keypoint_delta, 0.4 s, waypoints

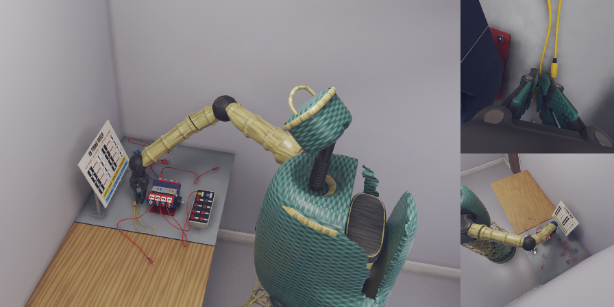R -325 1515 1403, -1 100 0, -99 -1 15, 9. Base. Camera 1534, 5 65 76, 100 -8 0

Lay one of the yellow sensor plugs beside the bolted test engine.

R501500501491501501510501499 B500500500
